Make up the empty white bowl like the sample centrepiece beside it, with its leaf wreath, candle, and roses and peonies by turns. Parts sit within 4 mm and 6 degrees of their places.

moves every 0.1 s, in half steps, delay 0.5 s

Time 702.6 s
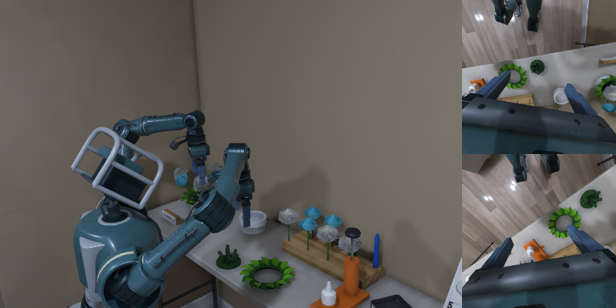C519 R502674591500600499472501596110e487631519 L465663651500600499471501596110e397624679

hold
R500496500 L500496500
R500488500e500488500 L500488500e500488500
R500476500e500474500 L500476500e500474500
R500466500e500464500 L500466500e500464500
R500458500e500460500 L500458500e500460500
R500448500e499456502 L500448500e500456497
R500450500e499456502 L500450500e500456497
R500458500e500458500 L500456500e500458500
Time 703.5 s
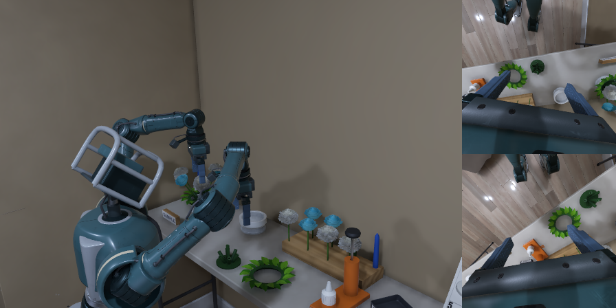C519 R502672591500600499472501596110e487630519 L465661651500600499471501596110e397623679

R500460500e500458500 L500460500e500458500
R500460500e500460500 L500460500e500458500
R500460500e500460500 L500460500e500460500
R500458500e500460500 L500458500e500460500
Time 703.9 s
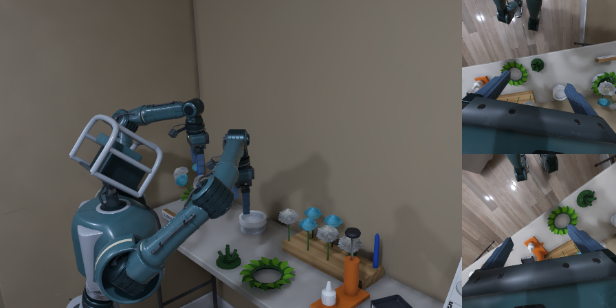C519 R502661591500600499472501596110e486622519 L465651651501600499471501596110e397614679

R500462500e500460500 L500462500e500460500
R500462500e500460500 L500464500e500460500
R500462500e500460500 L500462500e500460500
R500458500e500460500 L500460500e500460500
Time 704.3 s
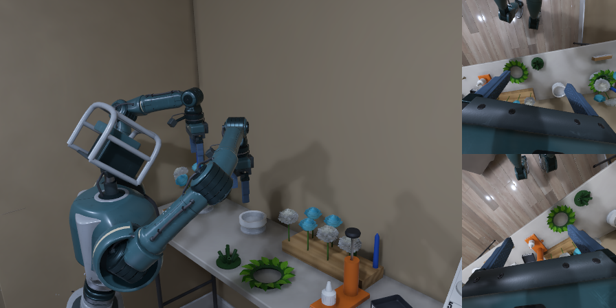C519 R502652591500600499472501596110e486612519 L465641651500600499471501596110e397604679

R500460500e500460500 L500458500e500460500
R500462500e501460498 L500460500e502460501
R500460500e500460500 L500460500e502460501
R500462500e500460500 L500464500e500460500
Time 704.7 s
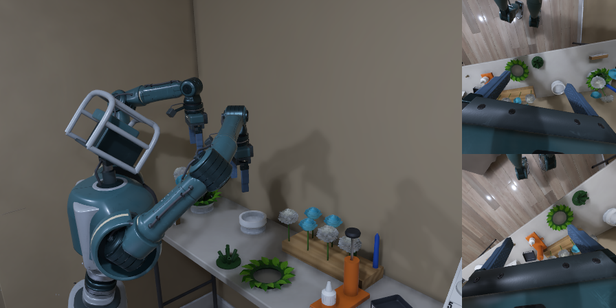C519 R502642591500600499472501596110e486601519 L465631651500600499471501596110e397593679

R500470500e501462498 L500470500e500462503
R500482500e503472497 L500482500e499472504
hold
hold
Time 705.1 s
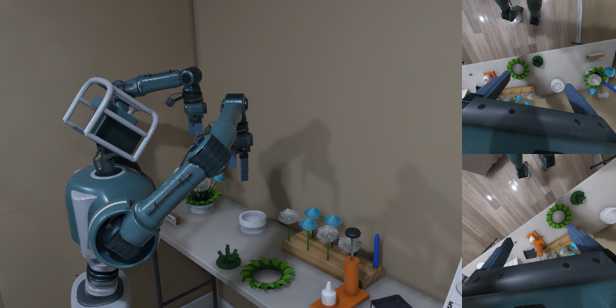C519 R502635591500600499472501596110e486594519 L465623651500600499471501596110e397587679

L500498500
hold
hold
R496514489500494500500
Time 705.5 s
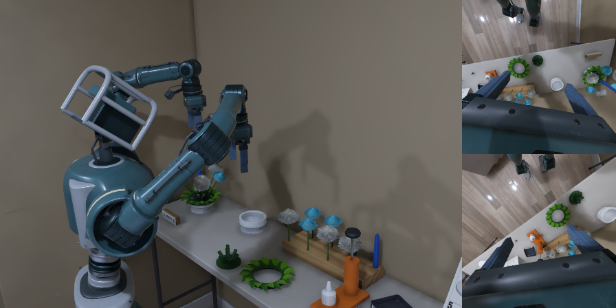C519 R502629591500600499472501596110e487586519 L465618651500600499471501596110e397579679

R494532476502488501460
R493552462503480503460
R491568450503472503460
R489580443505468504460e517540429
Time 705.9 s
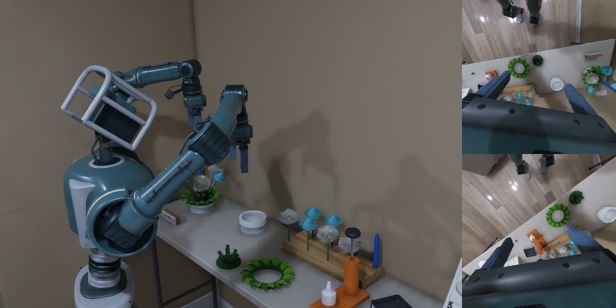C519 R502629591500600499472501596110e487586519 L465618651500600499471501596110e397579679

R486582440505468504460
R485584439503468503460
R486584440502468504467
R488584438503466505500e502550438
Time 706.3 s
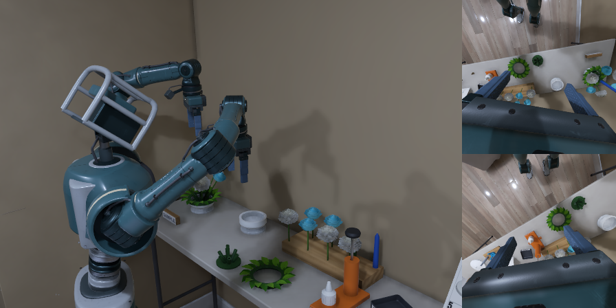C519 R501638585499600501461499592091e489589512 L465618651500600499471501596110e397579679

R488584438503466505500
R486584437502468504500
R488582438502468504500
R488578444500470506500e488546453
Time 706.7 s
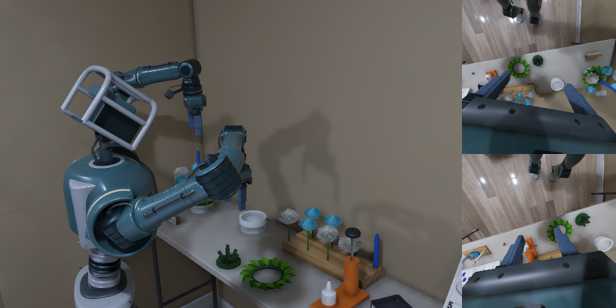C519 R498657571496600503439495579055e492600497 L465618651500600499471501596110e397579679

R488570450499474504500e488536463
R492552461500480503500e488530471
R494534473502486501500e490522481
R496516486e494510489
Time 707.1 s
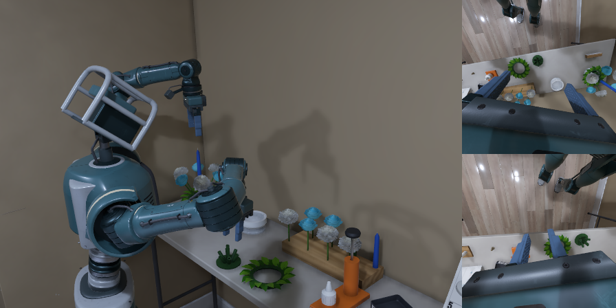C519 R495675558491600503421491561036e492612483 L465618651500600499471501596110e397579679

hold
hold
hold
hold
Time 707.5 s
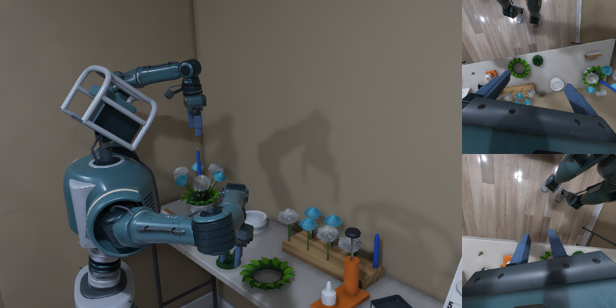C519 R492689548487599502412488545036e489621474 L465618651500600499471501596110e397579679

B501501503
B503503510
B507507521
B511511532
B514514543
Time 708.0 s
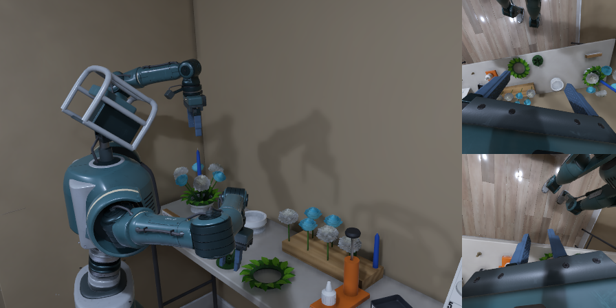C519 R492690547487599502411488544036e488622472 L465618651500600499471501596110e397579679

B516517552
B518520560
B521522566
B522524571
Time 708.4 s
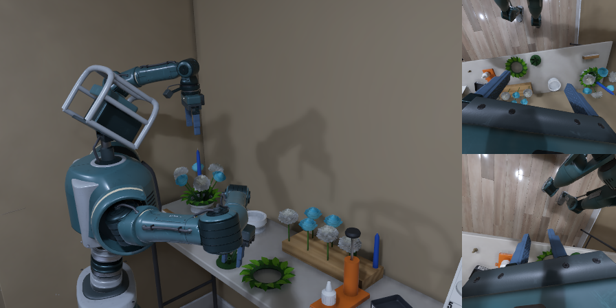C519 R495690556487599502409488539036e496622481 L462618658501600500466501594110e392579682

B523526575
B523526577
B524526577
B523525575
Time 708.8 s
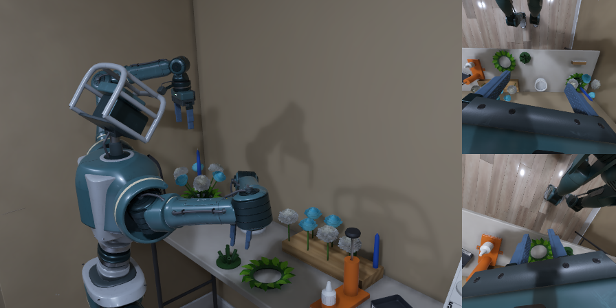C519 R501690579487599500404488524036e510622501 L452618675501600500452501588110e381579688

B522524572
B521523568
B519521561
R500500500 B517518554
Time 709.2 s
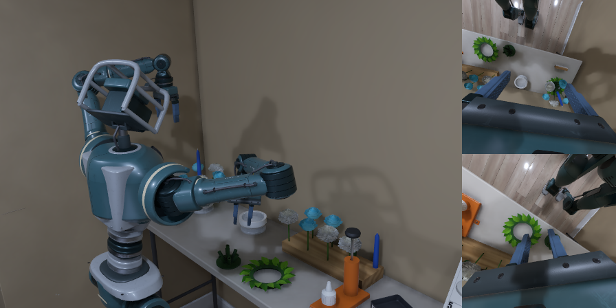C519 R502690616488599496401488501036e529622542 L432618699501600499433501574110e361579694

B514515545
B511511534
B507508524
B504504513
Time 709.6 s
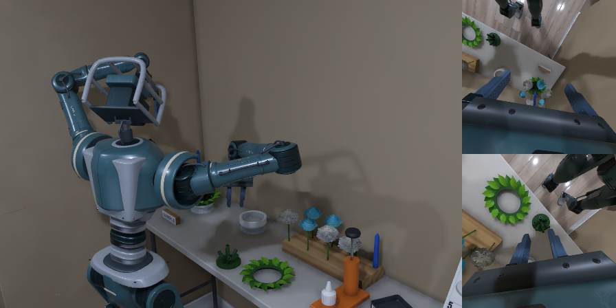C519 R494690654489599493403488478036e538622594 L407618718501600500417501556110e336579696

hold
hold
hold
hold
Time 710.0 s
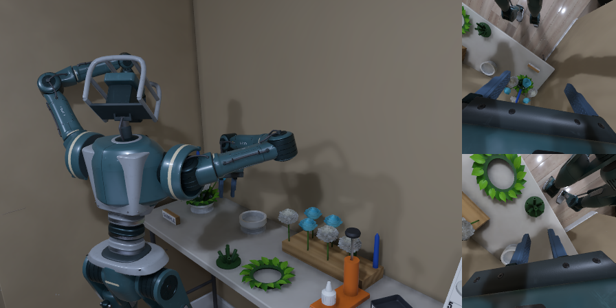C519 R487690671490599492406488467036e538622616 L393618724501600500411501546110e326579694

hold
R501516496
R504536490501500498500
R505558483504502498500
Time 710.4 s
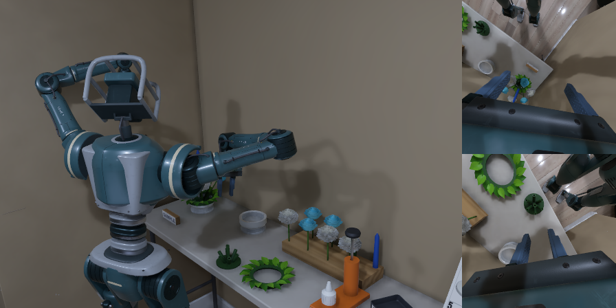C519 R487690671490599492407488466036e538622617 L393618724501600500411501546110e325579694

R504576477505502497500
R504586474504502495500
R501590474504504495500e504534498
R498592475505504494500e502532507
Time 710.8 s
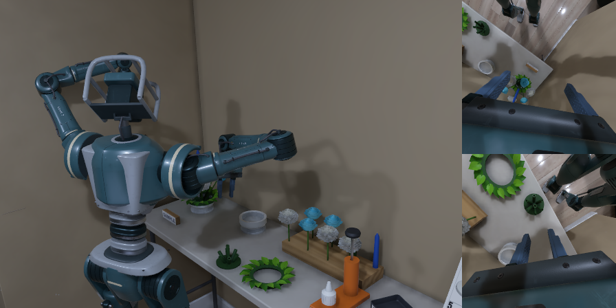C519 R487693671490599493407488466036e538623617 L393618724501600500411501546110e325579694

R494588476505504494500
R493576481504504493500
R493560486504506493500
R492540493502504494500
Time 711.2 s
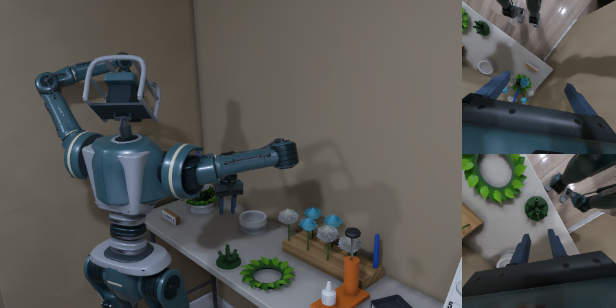C519 R488710666492600496406491468036e540630615 L393618724501600500411501546110e325579694

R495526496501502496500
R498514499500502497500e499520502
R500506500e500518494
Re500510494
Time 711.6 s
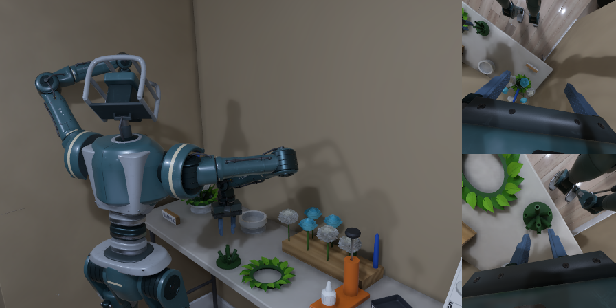C519 R486728661497600499405497470036e540638618 L393618724501600500411501546110e325579694

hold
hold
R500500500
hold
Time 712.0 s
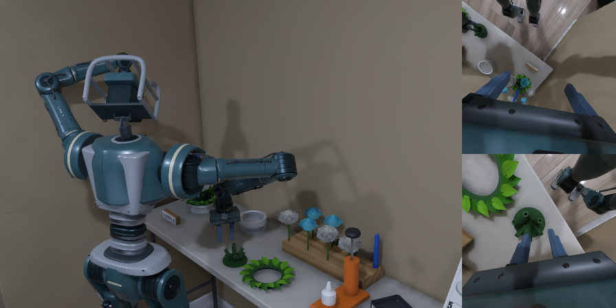C519 R485733660500600500404500473036e539643621 L393618724501600500411501546110e325579694

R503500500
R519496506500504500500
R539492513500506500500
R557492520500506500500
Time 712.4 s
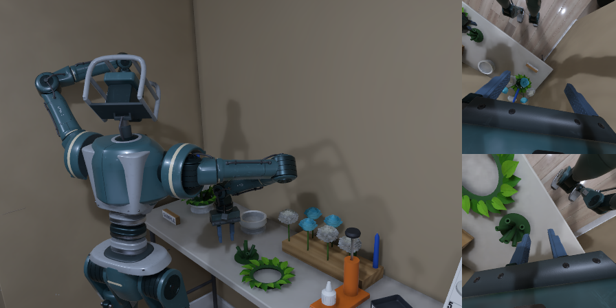C519 R486733660500600500404500473036e539644620 L393618724501600500411501546110e325578694

R563496526500506500500
R547504522501504498500
R528512514
R513512506
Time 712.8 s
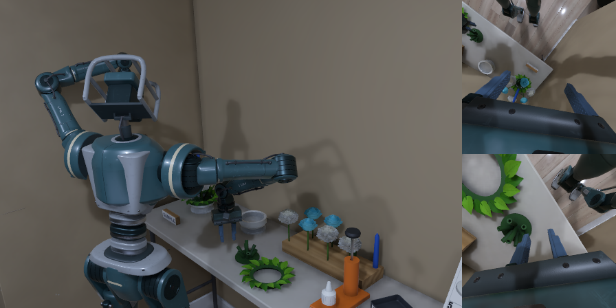C519 R488732661500600500403500474036e539643619 L393618724501600500411501546110e325578694

R503510503500502500500
hold
hold
hold
